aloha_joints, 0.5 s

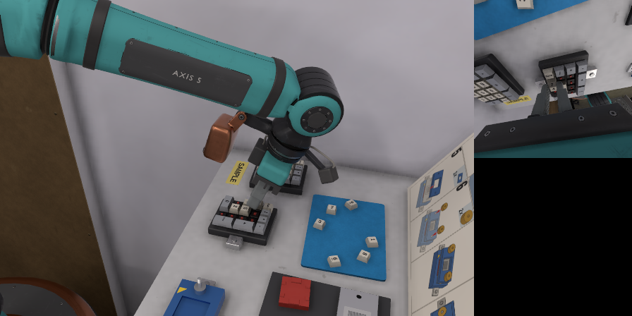R joints -9 8 104 9 88 -157, 629 130 45, -36 10 -93, -26 -96 0, 15. Camera 623 -497 566, -4 82 -57, 100 3 -1
[-0.164, 0.145, 1.815, 0.161, 1.533, -2.745, 0.14]

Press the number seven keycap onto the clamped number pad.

[-0.165, 0.148, 1.823, 0.161, 1.520, -2.746, 0.11]
